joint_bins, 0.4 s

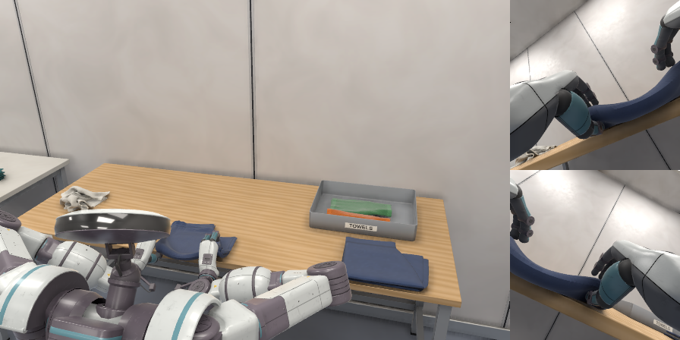R joints 118 34 -111 120 -37 -87 112, 780 29 852, 91 17 -38, 38 3 92, 41, tips 22 28 153, 30 89 155, 6 89 155. L joints -45 122 45 127 -44 -85 129, 762 238 845, 93 -4 -37, -37 -4 -93, 41, tips 21 -27 153, 30 -88 154, 6 -88 155. Torso joints 253. Base. Camera -561 -559 1799, 88 27 -40, 28 -96 -2

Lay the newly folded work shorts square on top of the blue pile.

129 127 126 127 129 127 129 73 128 132 128 128 124 128 128 124 128 127 128 128 128 128 128 128 74 128 125 128 128 131 128 128 132 128 128 128 128 128
